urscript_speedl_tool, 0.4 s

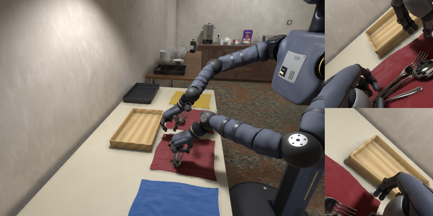R 38 547 860, 0 100 0, -99 0 12, 30, tips 15 24 124, 23 69 125, 7 70 125, -10 41 66, -21 39 59. L 75 567 690, -3 100 1, 98 3 -20, 5, tips 17 -32 106, 18 -62 108, 6 -43 74, -10 -40 66, -22 -39 59. Base. Camera 1409, 0 44 90, 100 1 0

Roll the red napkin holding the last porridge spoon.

speedl(in_tool([0.000, 0.000, 0.000, 0.00, 0.00, 0.00]), a=5) # right
rq_move(173) # right
set_thumb([0.000, 0.000, 0.000]) # right
set_index([0.000, 0.000, 0.000]) # right
set_middle([0.000, 0.000, 0.000]) # right
set_ring([0.000, 0.000, 0.000]) # right
set_little([0.000, 0.000, 0.000]) # right
speedl(in_tool([-0.057, -0.036, -0.046, -0.06, 0.00, 0.06]), a=5) # left
rq_move(241) # left
set_thumb([0.000, 0.000, 0.000]) # left
set_index([0.000, 0.000, 0.000]) # left
set_middle([0.000, 0.000, 0.000]) # left
set_ring([0.000, 0.000, 0.000]) # left
set_little([0.000, 0.000, 0.000]) # left
set_base([0.000, 0.000, 0.000])
